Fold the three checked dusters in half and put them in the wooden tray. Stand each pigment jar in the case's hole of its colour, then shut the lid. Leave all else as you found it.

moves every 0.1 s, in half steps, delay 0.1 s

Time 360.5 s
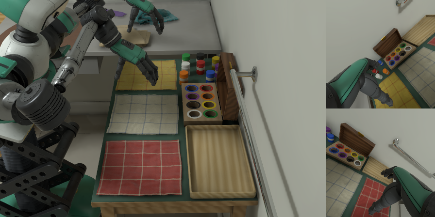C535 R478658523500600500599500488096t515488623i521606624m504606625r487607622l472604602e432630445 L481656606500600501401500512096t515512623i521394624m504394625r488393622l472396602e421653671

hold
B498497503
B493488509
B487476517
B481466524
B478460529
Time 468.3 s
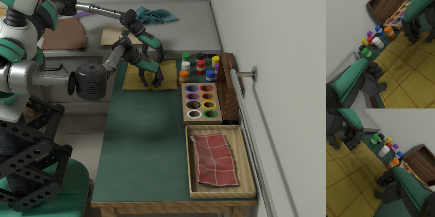C535 R484717611501600501596499527017t515531625i521562626m504563625r488564621l472565609e444659520 L485717657501600500403501524020t515470624i521436625m504435625r487437621l472434610e386666703

Rt499505500i500494500r500495500l500494500 Lt500496500i500504500m500504500r500505500l500506500
Rt499505500i500494500m500495500r500495500l500495500 Lt500496500i500504500m500504500r500505500l500506500
Rt500505500i500494500m500495500r500495500l500495500 Lt500496500i500504500m500504500r500505500l500506500
Rt500505500i500493499m500495500r500495500l500494500 Lt500496500i500505500m500504500r500505500l501506500
Rt500505500i500493499m500495500r500495500l500494500 Lt500496500i500505500m500504500r500505500l501506500
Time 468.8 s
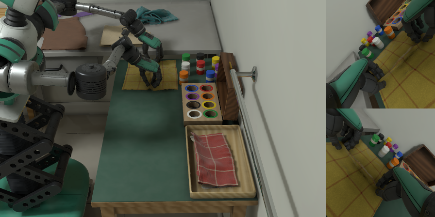C535 R484717611501600501596499527004t515537625i521555626m504557625r487557622l472557609e444659520 L485716657501600500403501524009t515465624i521441625m504441625r487444622l472443610e386666702

Rt500506500i500493498m500495500r500495500l500494500 Lt500495500i500505500m500505500r500505500l500506500
Rt500508499m500495500r500495500 Lt500495500i500505500m500505500r500505500
Rt500503499i499497499m500494499r500495500 Lt500495500i500505500m500505500r500505500
Rt500508497i499495498m500497498r500496500 Lt500494500i500507499m500505500
Rt501516494i498491496m500496497 Lt500493499m500505500
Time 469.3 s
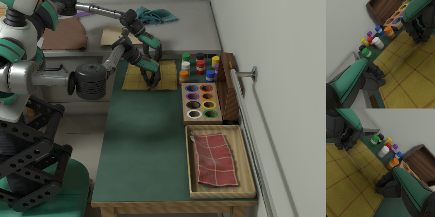C535 R484716611501600501596499527000t515538626i522552626m504551626r487549622l472549609e444659520 L485716657501600500403501524000t515461625i522446627m504448625r487452622l472451610e386666702

Rt502524491i498487495m500495497 Li499505499m500501500
Rt502526489i498485494m501494497 Lt500486495i498509497m500503498
Lt501478492i498514495m501506497
Lt502473489i498516494m501507496
hold
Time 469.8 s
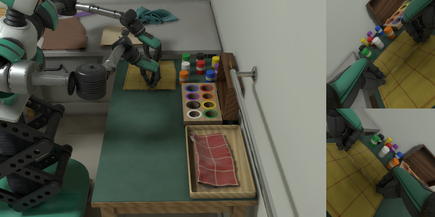C535 R484716612501600501596499527000t514540625i519552626m504551625r487547622l472549609e444659520 L485716657501600500403501524000t515461626i522448626m504449626r487453622l472451610e386666702

hold
hold
R501498497 L499496503i500516494
R501494497 L499492503
R501488497 L498486501
R501482497 L498480501500502500500
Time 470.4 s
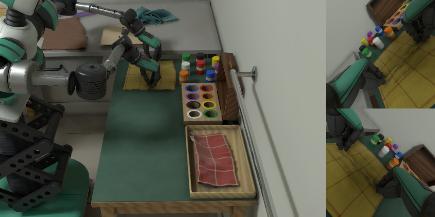C535 R484715611501600501596499527000t514540625i519552626m504551625r487547622l472549609e444659520 L485715657501600500403501524000t515460626i521448626m504449626r487453622l472451610e386666703

R501474497500502500500 L498474501
R501468497 L498468501
R501462497 L498464501
R501460497 L498460501502502499500
R502458496499502498500 L498458501
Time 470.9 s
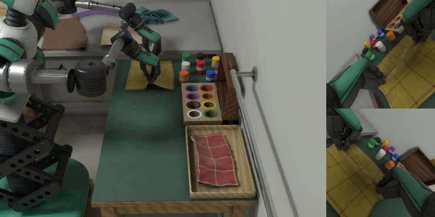C535 R484707611501600501596499526000t514540625i519552626m504551625r487547622l472549609e445655519 L484707657501600500403501526000t515460626i521448626m504449626r487453622l472451610e386664703

R501456495 L499454498
R500452493 L500452496
R503450489499500498500 L499450491501500497500
R502448483 L498448485
R501448478501498497500e499484478 L498446480501500497500
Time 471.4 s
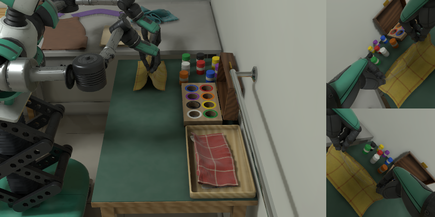C535 R484695609503600500597497526000t514540625i519552626m504551625r487547622l472549609e444649517 L484695655503600501403502526000t515460626i521448626m504449626r487453622l472451610e388663703

R501448474501498497500e497486471 L500446477501500497500
R502450468500498496500 L500448472500500496500
R503452466 L500452468
R499458463 L499456466501498497500
R501464462499500498500 L500464465501498497500
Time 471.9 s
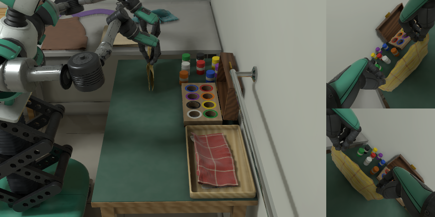C535 R485683601505600501596495527000t514540625i519552626m504551625r487547622l472549609e443645510 L484683647506600501403505525000t515460626i521448626m504449626r487453622l472451610e395665700

R503472461500500496500 L500470465
R502480464 L500478465499500498500
R501486462 L500484465501500497500
R502488460 L499488463501500497500e525502488
R504490459499500498500 L500490461
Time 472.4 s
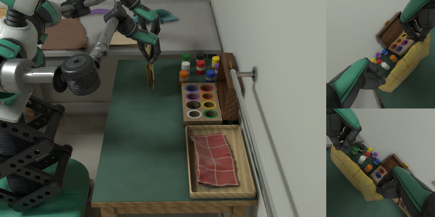C535 R485678592507600501596493527000t514540625i519552626m504551625r487547622l472549609e441643501 L485678638508600501403507524000t515460626i521448626m504449626r487453622l472451610e403667697

R503490457 L501488458
R502492455499498498500 L501490458501500497500
R502492452 L501492453
R503494450499500498500 L502492452
R502494448 L501492451
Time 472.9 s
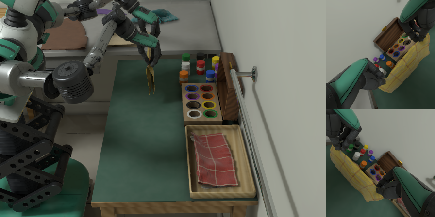C535 R486676580509600500596491528000t514540625i519552626m504551625r487547622l472549609e437643491 L486676626509600501403509524000t515460626i521448626m504449626r487453622l472451610e412669691

R502494448 L502492448
R502494448500500500500 L503494450501500497500
R504496447 L503494450
R503498450 L501496451
R502498452 L501496453
